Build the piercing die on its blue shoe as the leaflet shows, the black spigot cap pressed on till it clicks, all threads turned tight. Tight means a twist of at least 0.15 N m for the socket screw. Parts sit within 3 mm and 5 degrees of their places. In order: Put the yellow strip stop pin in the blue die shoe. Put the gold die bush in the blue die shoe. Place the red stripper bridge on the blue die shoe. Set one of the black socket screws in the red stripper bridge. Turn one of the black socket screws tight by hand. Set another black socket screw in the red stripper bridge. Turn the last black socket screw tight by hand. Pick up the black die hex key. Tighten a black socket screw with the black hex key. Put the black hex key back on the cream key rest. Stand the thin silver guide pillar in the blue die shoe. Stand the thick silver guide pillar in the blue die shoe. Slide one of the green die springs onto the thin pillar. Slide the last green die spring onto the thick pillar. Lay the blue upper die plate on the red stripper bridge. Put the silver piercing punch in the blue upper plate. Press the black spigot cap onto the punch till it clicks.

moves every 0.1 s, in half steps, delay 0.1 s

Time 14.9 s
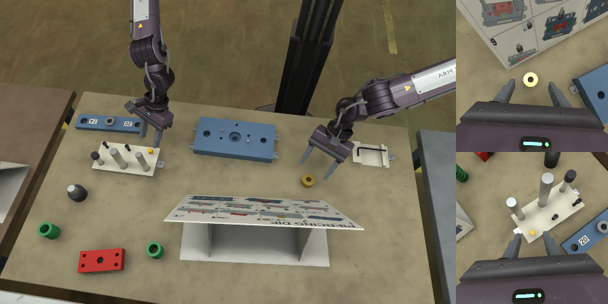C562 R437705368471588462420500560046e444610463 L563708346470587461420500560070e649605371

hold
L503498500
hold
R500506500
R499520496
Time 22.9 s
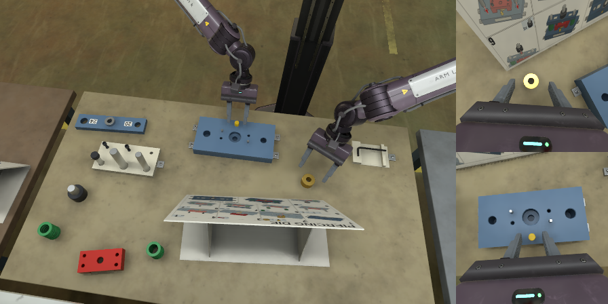C562 R505712392494588454401500513042e448618467 L562712345470587461420500560070e647607371

R503484510 L494534489
L495528494
L500514497
hold
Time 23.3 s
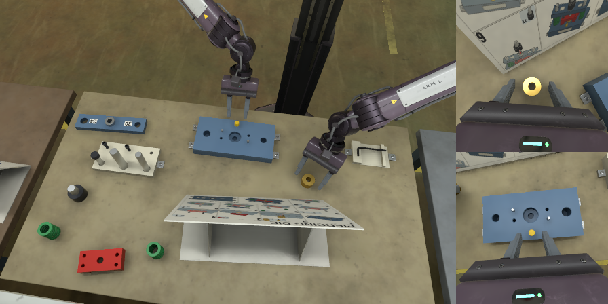C562 R506708394494588454401500513042e447616469 L560719342471587461420501560070e642611371

hold
L501498502498502501460
L501498502498502501460
L501498502500500500460
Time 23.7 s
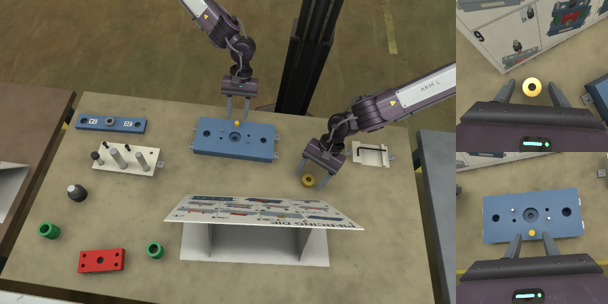C562 R506708394494588454401500513042e447616469 L560720342470587460420501561070e642612372

hold
L501500502500500500460
L501500502500500500460
L501500502500500500490
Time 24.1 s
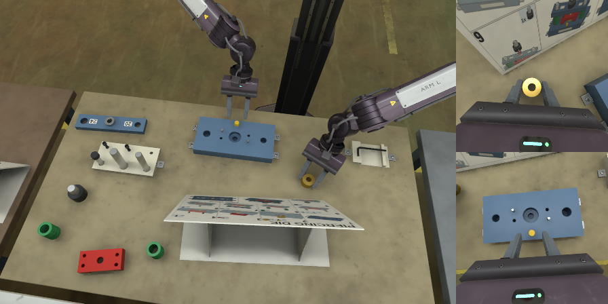C562 R506708394494588454401500513042e447616469 L560720342470587460421500561040e642612372

L501500502500500500490
L501500502500500500490
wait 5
R494488518500504500500 L501484502
R488474536500508500500 L500468503500502500500
R485462554500512500500 L486450509498506501500
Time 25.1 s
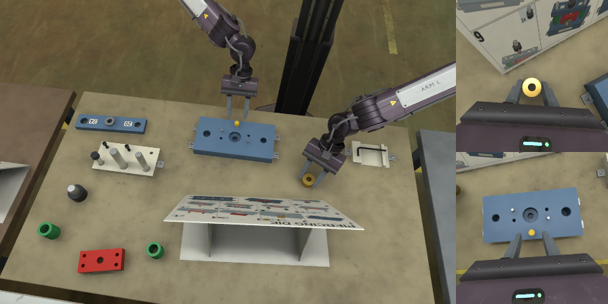C562 R505707395494588454401500514042e446615469 L560719342471587461421500561039e643611371

R486454568500512500500 L472444523500512500500
R493458583500510500500 L449450536500514500500
R502472591500508500500 L430460547500512500500e453494487
R507488590498508501500 L421470552500510500500
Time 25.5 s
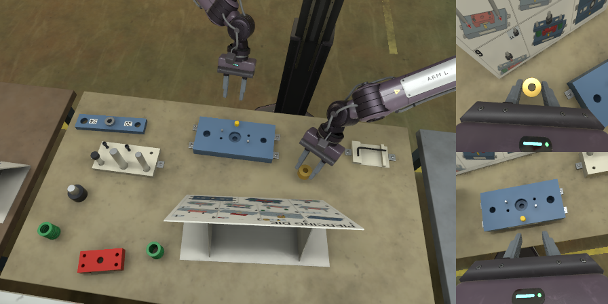C562 R502698410490589455402500522042e443603477 L554709347467587463425500567039e642607370

R507500585498508501500 L420476550500510500500
R505514563500508503500 L422482553500510500500
R505526535500506503500 L419482553498510501500
R504520515 L419486556500510500500
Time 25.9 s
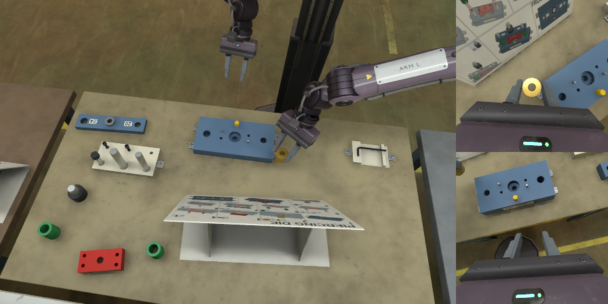C562 R503698427487589455404500528042e444605481 L536703358465587466431501572039e629609368

R502506506500502500500 L421488555500508500500
R503500503 L418490554500510503500
L419496556500510503500
L426508552500512500500
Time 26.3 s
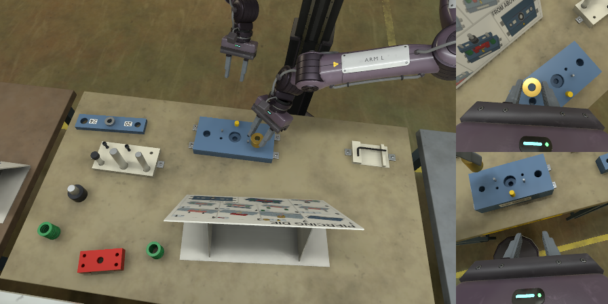C562 R503701428486589456405500530042e445607481 L517701370462587468436501577039e613613370

L439518545500514500500
L460530530500512500500
L485534513498510501500
L499524506
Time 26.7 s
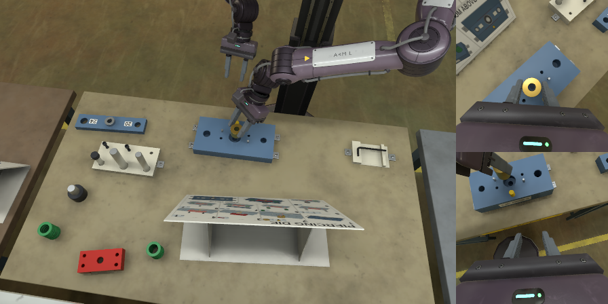C562 R503701428486589456405500530042e445608481 L503706379460587472444501583039e599616376

L504506502
hold
hold
hold
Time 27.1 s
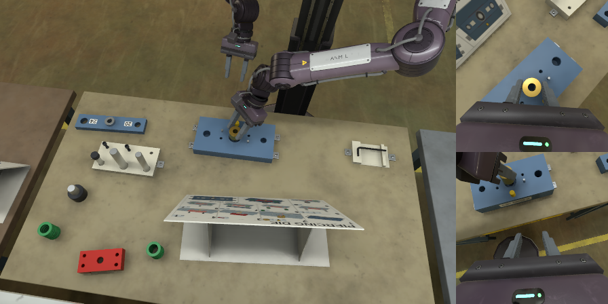C562 R503701428486589456405500530042e445608481 L503709379459587472446501584039e599617376

hold
hold
R505498503
hold
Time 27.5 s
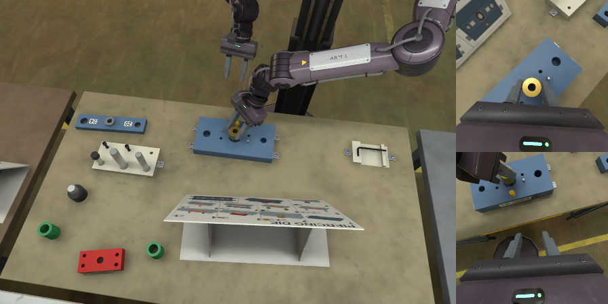C562 R503701428486589456405500530042e445608481 L503709379459587472446501584039e599617376

hold
hold
L501502502
L501508502502500499500
L503512503
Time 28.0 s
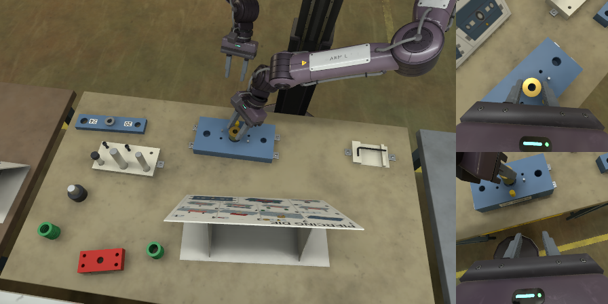C562 R503701429486589456405500530042e445608481 L502710379459587473446501584039e599617377

L504514502
L504516502
L504516502
L503510503
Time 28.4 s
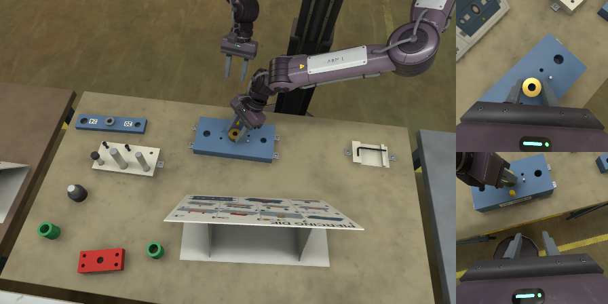C562 R503701429486589456405500530042e445608481 L503714379459587473446501584039e598618378

hold
hold
L503496500
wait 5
L504496502501500502527
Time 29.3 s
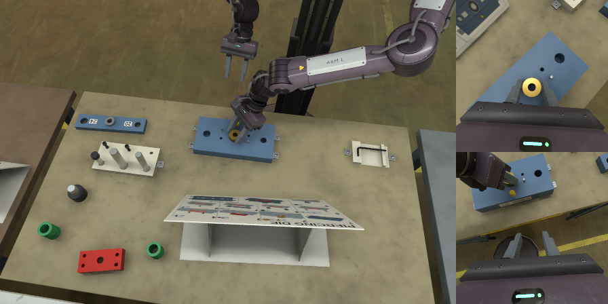C562 R503701428486589456405500530042e445608481 L503715379459587473446501584039e597619378

hold
L503498500498500501500
hold
hold
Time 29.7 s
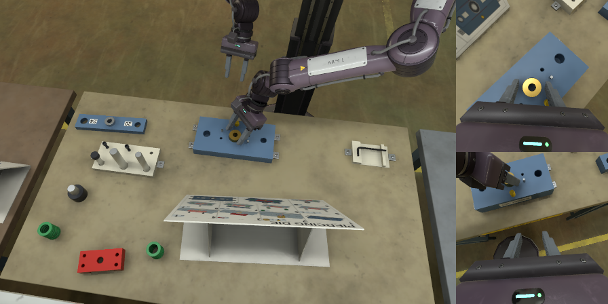C562 R503701429486589456405500530042e445608481 L503714379459587473446500584062e598619378

hold
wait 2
L515474509500498500500
L530450514500494500500
L558446504500488500500
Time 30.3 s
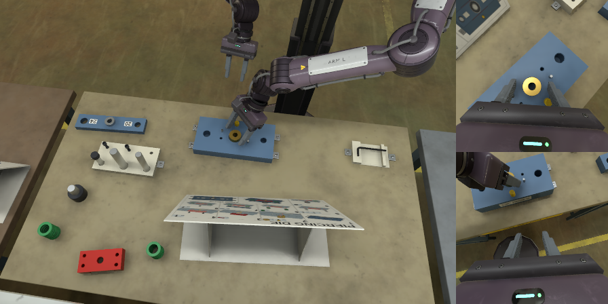C562 R503701428486589456405500530042e445608481 L504713380459587473445500584066e599618377

L582454493500480500500e561482473
L597466480500480500500
L605480474500482500500
L608488468500484500500
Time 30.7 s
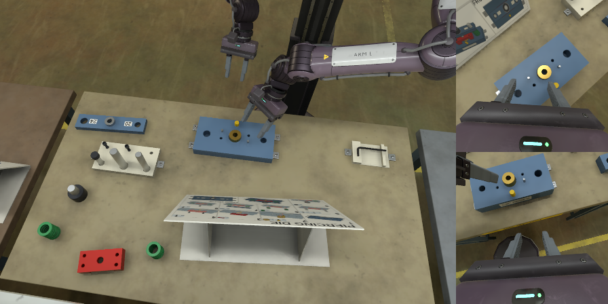C562 R503701429486589456405500530042e445608481 L519702379462587468436500577066e613614371

L607492467500486500500
L606494465500486500500
L606494465500486500500
L607494467499486498500
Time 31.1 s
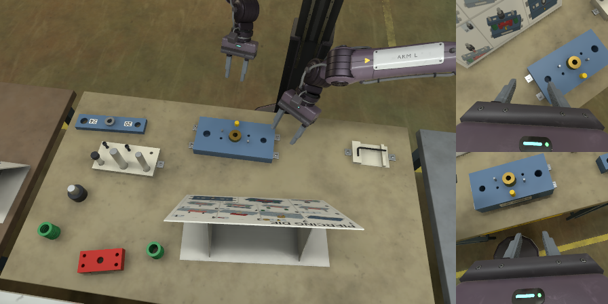C562 R503701428486589456405500530042e445608481 L543700371466587464427500569066e634609369

L607496467500486500500
L606496465500484500500
L601494466500482500500
L585492474500484500500e561472528
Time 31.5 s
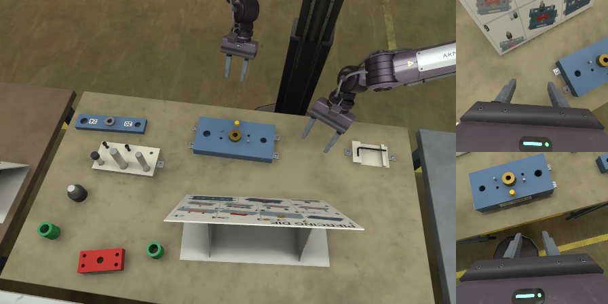C562 R503701429486589456405500530042e445608481 L566699363470587460420500560066e655603373

L563492482500486500500
L532496492
hold
hold
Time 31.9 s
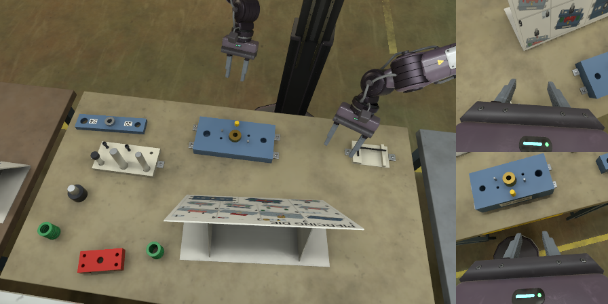C562 R504701429486589456405500530042e445608481 L580698359474587458414500552066e666598378

hold
hold
hold
L501500504
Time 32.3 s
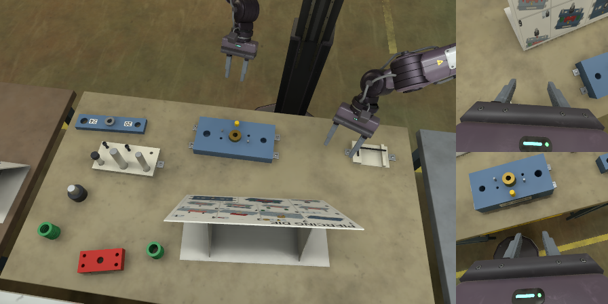C562 R503701428486589456405500530042e445608481 L580698359474587458415500552066e666598378

hold
hold
hold
B501498502
B504491510
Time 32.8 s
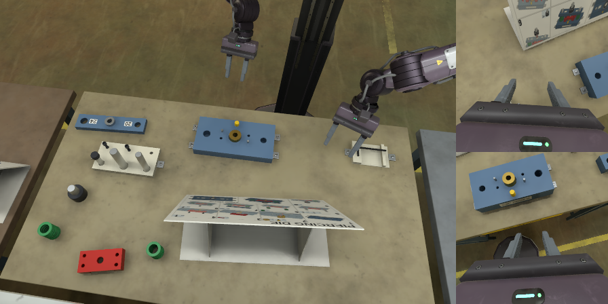C562 R503701428486589456405500530042e445608481 L580698359474587458415500552066e666598378

B508481521
B512471532
B516462541
B520455549
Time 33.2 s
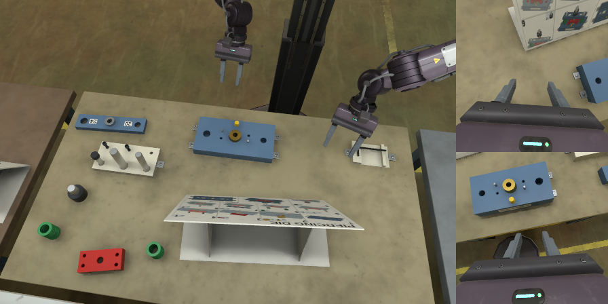C562 R497700422489588455403500522042e437608473 L579698358477587456411500545066e663598382

B523450555
B524446559
B525444562
B526443563
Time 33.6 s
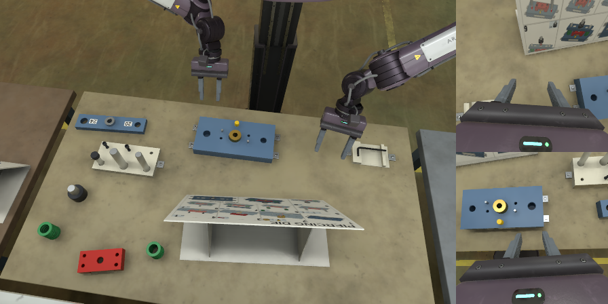C562 R481701404498589454400500505042e415608445 L572698355485587453404500529066e652598393

B526445562
R501500502 B524448558
B522452553
B518458546
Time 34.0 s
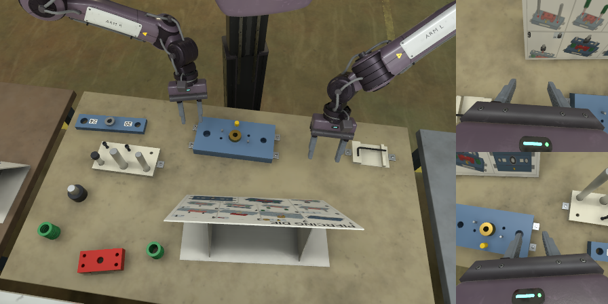C562 R469701381506589454401500487042e396608409 L567698351495587451401500511066e639598403

B515466538
B511475528
B506484518
B502494507
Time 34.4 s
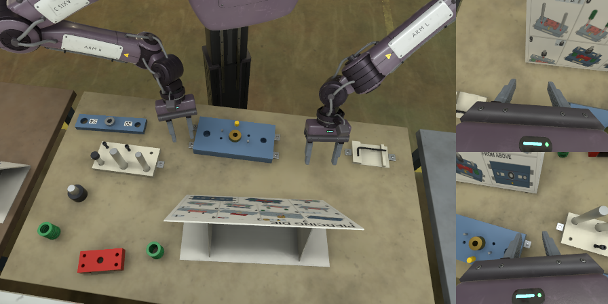C562 R464701368511589455403500476042e388608385 L565698348500587451400500500066e630598409

hold
hold
hold
hold
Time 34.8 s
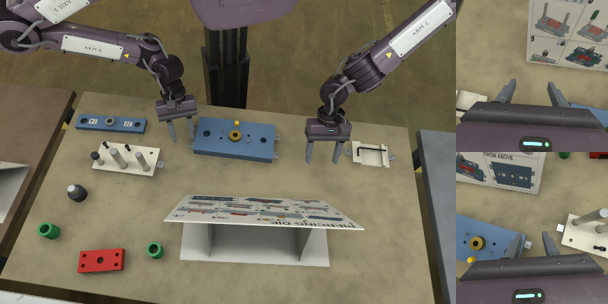C562 R465701368511589455403500476042e387608383 L566698349500587451400500500066e629598409

hold
R488494476500510500540
R482486450500518500540
R481480436500520500540
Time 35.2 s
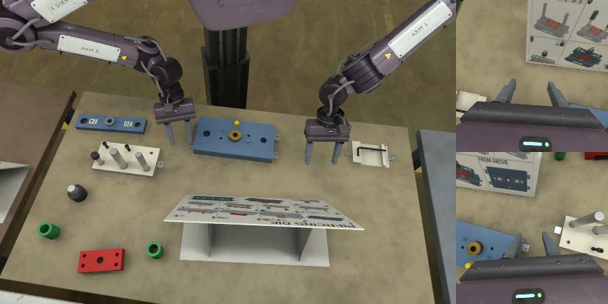C562 R463700364509589454402500481042e387606382 L565698348500587451400500500066e629598409

R480476431500520500540
R477476428500518500500
R475480428500518500500
R472482427502518499500
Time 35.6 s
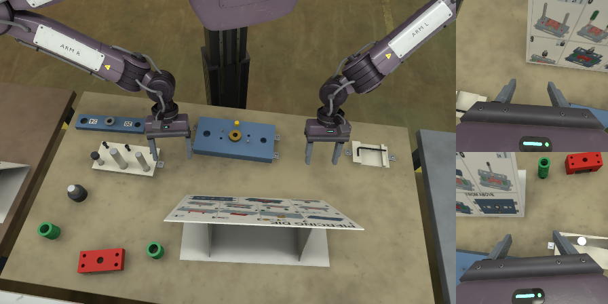C562 R458695347502588453400500495086e385594380 L566698348500587451400500500066e629598409

R468484420502520499500
R461488411501524502500
R458492405501526502500
R457496403500526500500
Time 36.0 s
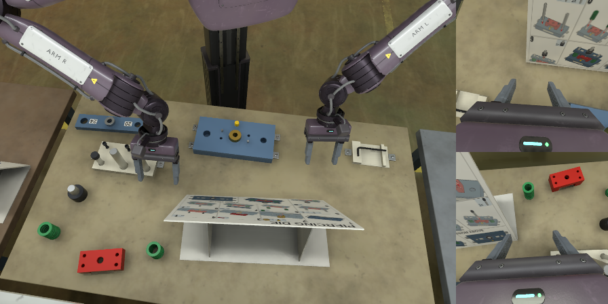C562 R451692328495588453401500511086e385592377 L566698348500587451400500500066e629598409

R454500406500528500500
R451504408500530500500
R447510409500532500500
R444516412501536502500
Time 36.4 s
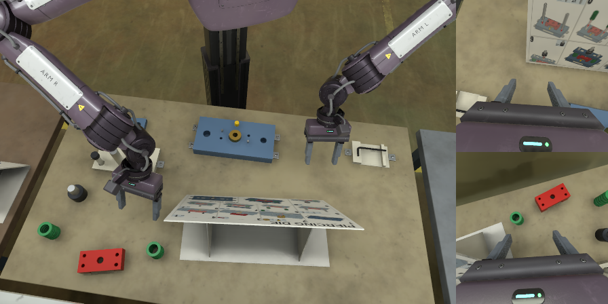C562 R440693306485588456406501533086e388598373 L566698348500587451400500500066e629598409

R440520414498544501500
R437524420498552501500
R437528435498558501500
R442528454498564501500e557542453
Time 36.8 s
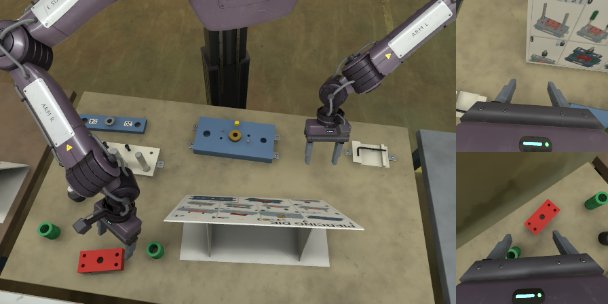C562 R426698287470589464424500564086e396608365 L566698348500587451400500500066e629598409

R451526475498566501500
R463524489498566501500
R473526502500568503500
R482526507500566503500
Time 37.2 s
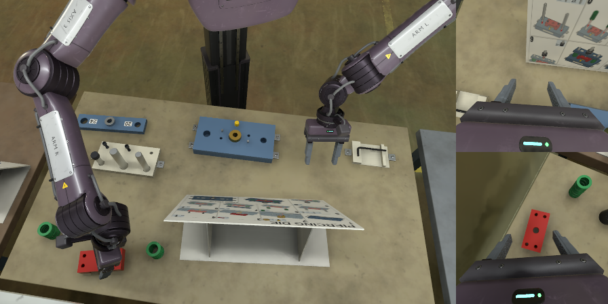C562 R416705281457588483465500594086e408616356 L565698348500587451400500500066e629598409

R492518509501546502500
hold
R500496503498502501500
R498496504
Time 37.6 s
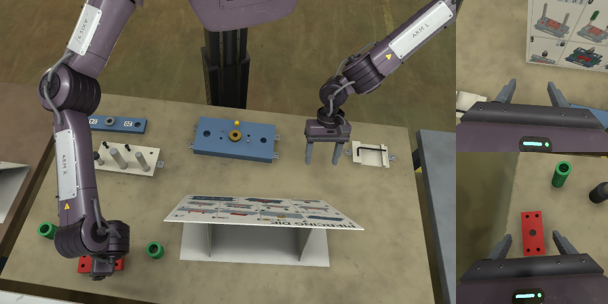C562 R414708282453588496491499600086e419620350 L566698348500587451400500500066e629598409

R498498504
R497508503
R494524502
R490532503
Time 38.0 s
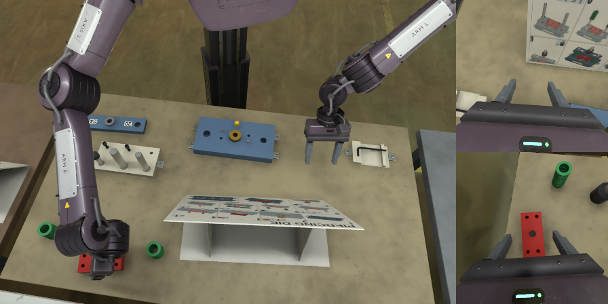C562 R413710282453588496491500600086e419621351 L566698348500587451400500500066e629598409

R490534503498500501500
R490532503
R490526503
R494516502
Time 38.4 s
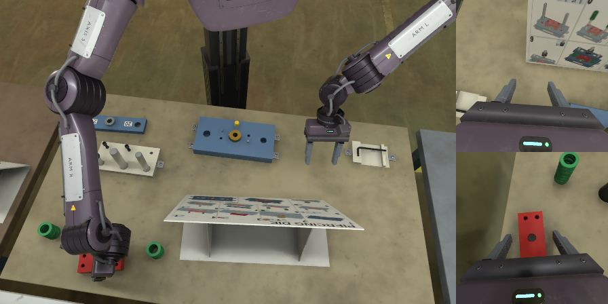C562 R411718282452588496491500600086e421623351 L565698348500587451400500500066e629598409

hold
hold
R501496504499500498460
R501496504500500500460
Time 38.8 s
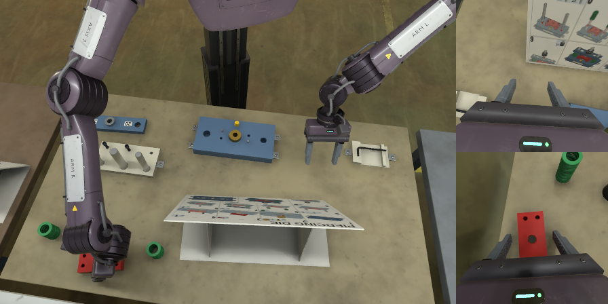C562 R410719282452588495491500600086e422623351 L566698348500587451400500500066e629598409

R500498503500500500460
hold
R500496503500500500460
R501496504500500500460
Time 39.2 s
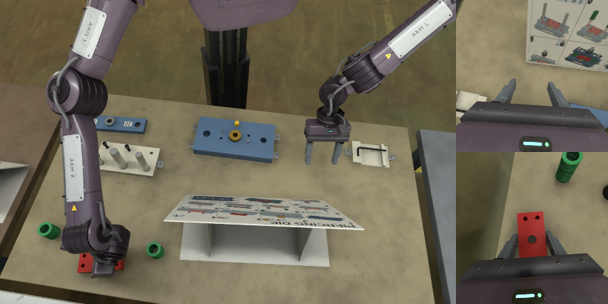C562 R410719282453588496491500600056e421623351 L566698348500587451400500500066e629598409

R501496504500500500490
R501496504500500500490
R501496504500500500490
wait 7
R501494504
hold
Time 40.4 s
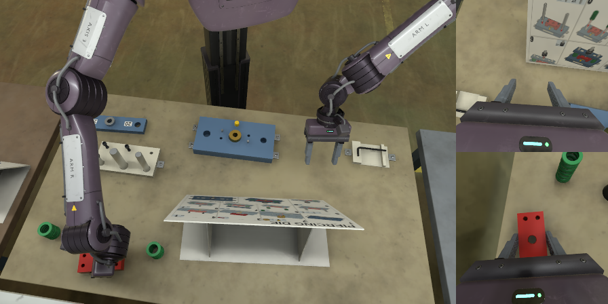C562 R410719282453588496491500600056e421623351 L566698348500587451400500500066e629598409

hold
R503480503500496500500
R503466503500488500500
R502462499498472501500
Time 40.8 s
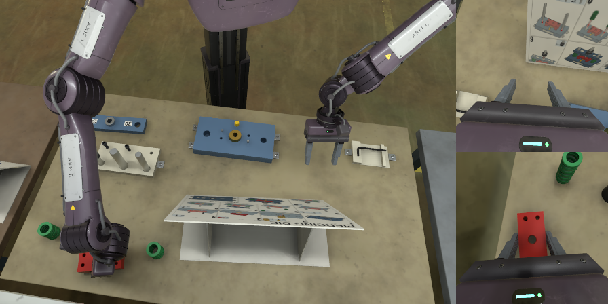C562 R410718282453588495488500599056e420623351 L565698348500587451400500500066e629598409

R503464500498456501500
R508466504498448501500
R508468506500446500500
R510470510500446500500
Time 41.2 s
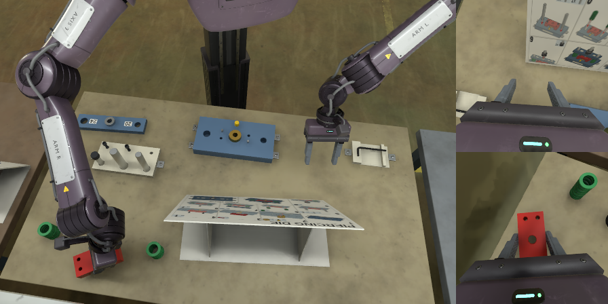C562 R411712282457588478456500590056e408618357 L565698348500587451400500500066e629598409

R512468511500446500500
R515468516500446500500
R516466523498448501500
R521464529498448501500
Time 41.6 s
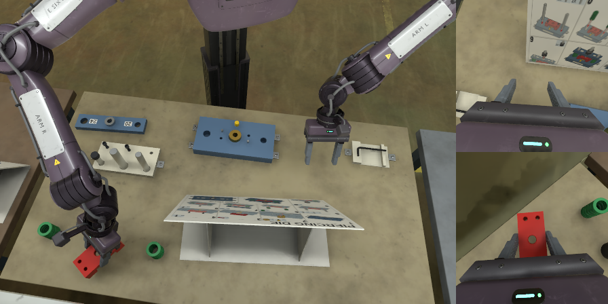C562 R413706284470588463423500563056e397608364 L565698348500587451400500500066e629598409

R526464535500446500500
R531464542500446500500
R538466549500448500500
R545468559500448500500
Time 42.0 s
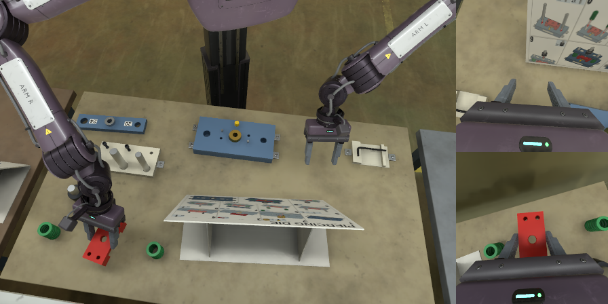C562 R419700292487588454404500527056e388597373 L565698348500587451400500500066e629598409

R550468565498448501500
R559470576498448501500
R568474584500448500500
R572478588500450500500
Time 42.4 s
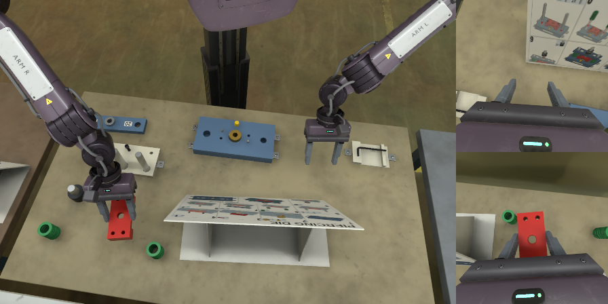C562 R431695307506588453401500487056e384585380 L565698348500587451400500500066e629598409

R574484587500454500500
R576488587500458500500
R578490589500460500500
R576492587500464500500
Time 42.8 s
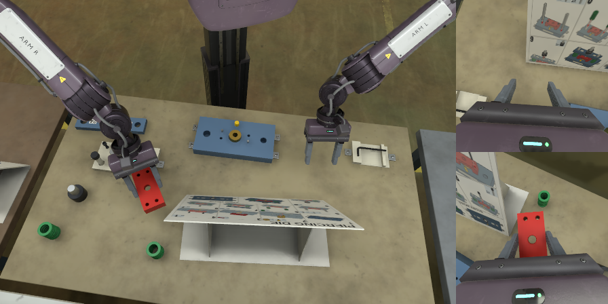C562 R448692326522588458412500453056e383579383 L565698348500587451400500500066e629598409

R578494586500466500500
R581498586500466497500
R581500586500466497500
R581500584500468500500
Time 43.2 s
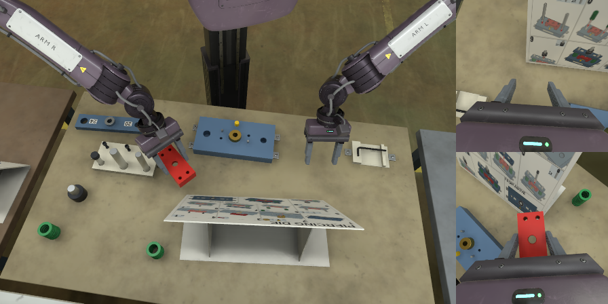C562 R465693344533588465427500431056e383582382 L565698348500587451400500500066e629598409

R583502582500470500500
R583504582502468499500
R584506581502468499500
R584508578499466498500e530580480
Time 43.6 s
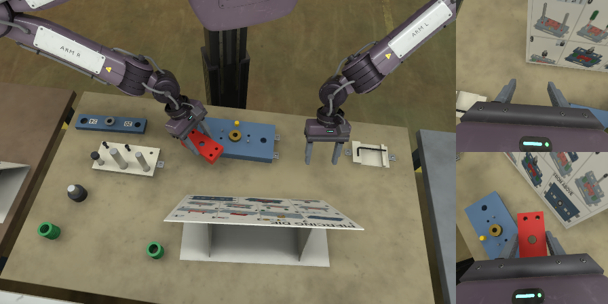C562 R483695361540588474446500416056e385595379 L566698348500587451400500500066e629598409

R583512577499464498500e539582478
R577518566500462500500
R566522559502462499500
R543526540500468497500
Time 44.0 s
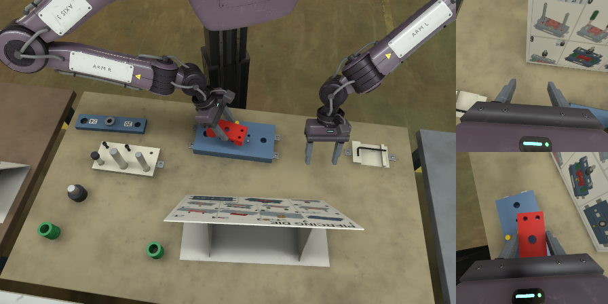C562 R501699377545588486472500404056e393613374 L566698348500587451400500500066e629598409

R521528522500474500500
R505518509500486500500
hold
hold
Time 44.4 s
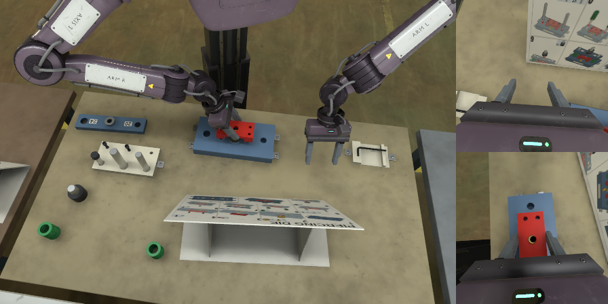C562 R506705380547588494487500401056e398621373 L566698348500587451400500500066e629598409

hold
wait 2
R498496501
R497496500
hold
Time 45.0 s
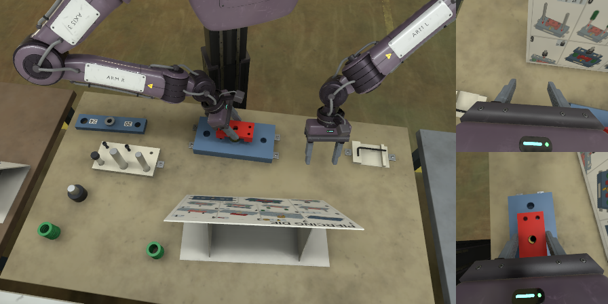C562 R506705380547588494487500401056e398621373 L566698348500587451400500500066e629598409

hold
hold
R500502503500498500500
R500508503
R500510503
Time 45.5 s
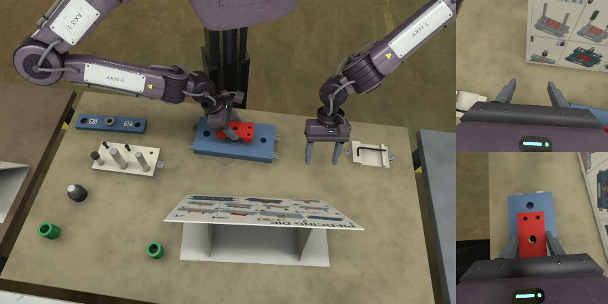C562 R506706380547588494487500401056e398621372 L566698348500587451400500500066e629598409

R498510504
R498514504
R497516503
R497508503
